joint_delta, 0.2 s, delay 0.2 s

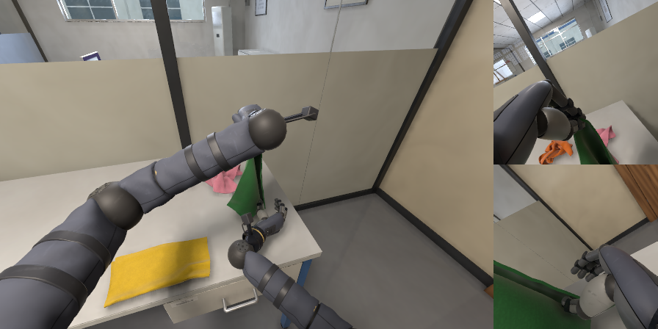R joints 27 1 -51 78 -62 -84 169, 642 -79 923, 99 5 -13, 5 -100 1, 40, tips 15 19 124, 21 74 125, 4 74 125, -12 75 121, -28 77 109. L joints 80 6 -65 90 8 -97 80, 665 -25 1187, 57 -5 -82, -79 -31 -53, 0, tips 15 -41 125, 22 -49 125, 4 -49 126, -12 -47 121, -28 -49 109. Torso joints 713. Base. Head 0 35. Camera 138 0 1442, 82 0 -57, 0 -100 0

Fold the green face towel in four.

R507498504489504507501501t500500500i500500500m500500500r500501500l500500500 L500500500500500499500501t504466482i497517492m500510495r500500500 B500500500
